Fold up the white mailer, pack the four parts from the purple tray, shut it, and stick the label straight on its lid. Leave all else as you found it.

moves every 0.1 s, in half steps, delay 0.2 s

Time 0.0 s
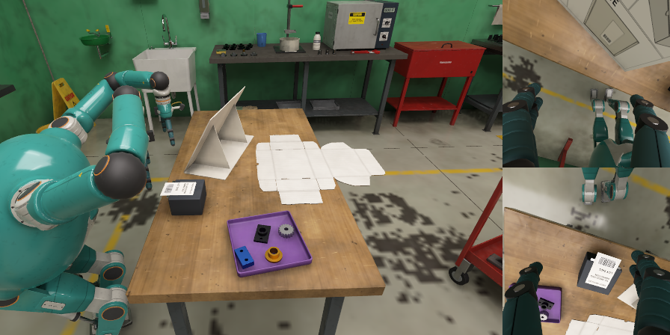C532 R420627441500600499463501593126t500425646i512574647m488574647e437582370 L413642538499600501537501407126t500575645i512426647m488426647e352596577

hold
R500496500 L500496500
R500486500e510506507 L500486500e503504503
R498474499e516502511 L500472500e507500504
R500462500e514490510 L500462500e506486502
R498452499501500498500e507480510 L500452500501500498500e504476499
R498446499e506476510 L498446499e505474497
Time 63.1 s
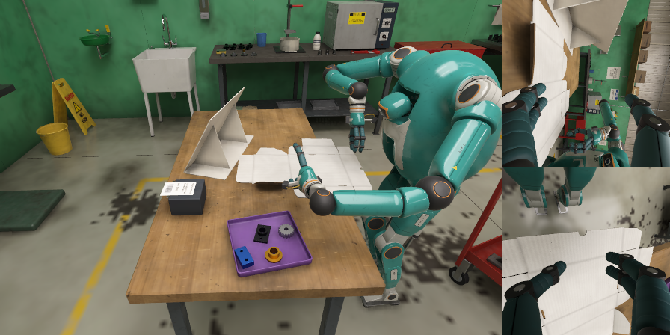C532 R612657523498593462496462408074t500453645i512545647m488545647e606606619 L538640464483508598498400508119t500569647i512432647m488432647e622627409

L492538506t500496501i500503501m500503501
Rt500496500 L496514502t500486503i500511502m500511502
Lt500499500i500502500m500502500
Rm500501500 Lt500495501i500505501m500505501
R500502502 Lt500506498i500494499m500494499
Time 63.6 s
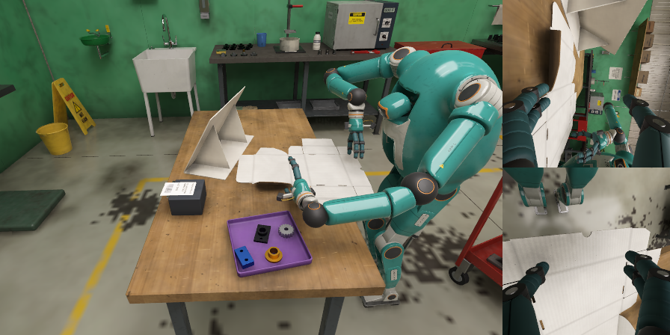C532 R612660523498593462496462408114t500434646i512565647m488565646e607607619 L536650466483509598499400509100t500559647i512442648m488442648e618627415

R500514504 Li500495499m500495499
R502530506
R500540504502502500500e510514502
R498542504e508514500
R494540502500500500500
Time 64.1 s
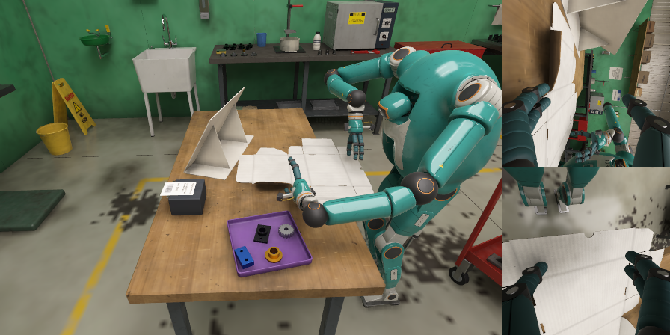C532 R612665523498593462496462407115t500433646i512565647m488566646e608609619 L536650466483509598498400509109t500564646i512437647m488437647e619627415

R490540500
R492524500
R496510500
hold
hold
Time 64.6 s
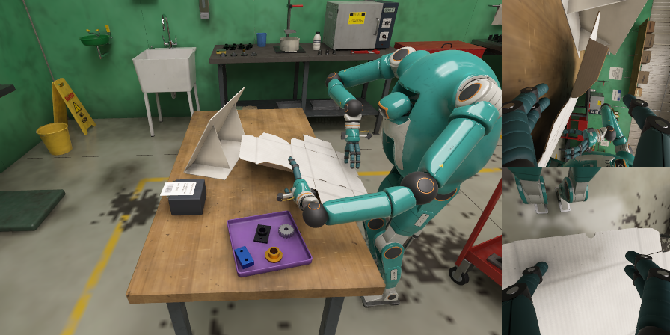C532 R611673524498593463495463407115t500433646i512565647m488566646e610612619 L536650466483509598498400509110t500564645i512437647m488437647e619627415

L496506528
L489510556
L487510568
L489510566
L489512566
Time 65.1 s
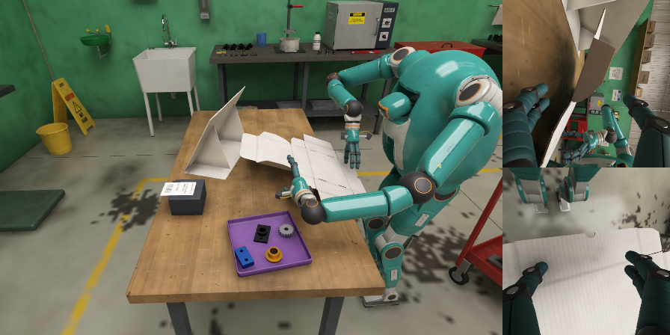C532 R611674524498593463495463407115t500433646i512565647m488566646e610612619 L535651473483509598499400509110t500564645i512437647m488437647e617629419

R500496500 L489510566502498500500
R504476500 L487510568e488506530
R506456500 L489510562e486502530
R500446498504500500500 L494506538
R488446498510500498500
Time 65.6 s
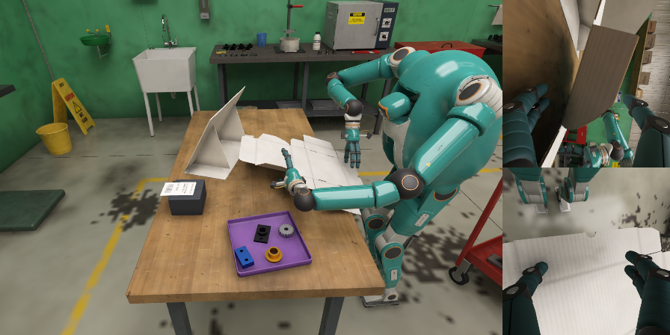C532 R611670524498593463495463407115t500433646i512565647m488566646e609610619 L532654491482508598498400508110t500564645i512437647m488437647e614631428

R464458496518500498500
R442474495524500498500 L500500498m500501500
R432490497526498498500
R430502501524500498500
R430508503524500498500 Lm500502501
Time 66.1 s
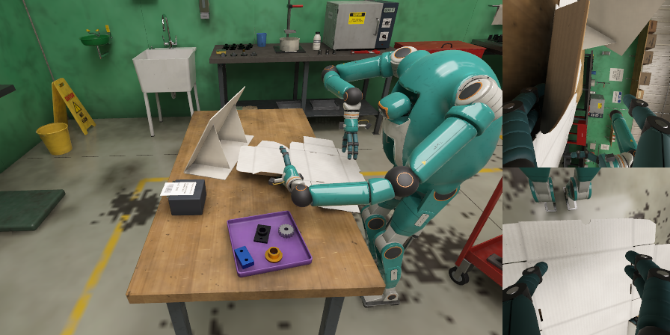C532 R602659523499597477495477403115t500433646i512565647m488566646e599600610 L531655494482508598498400508110t500564645i512437647m488436646e614631429

R430510503524500500500
R436520501520500500500
R446532501516500500500
R464542502
R478546502
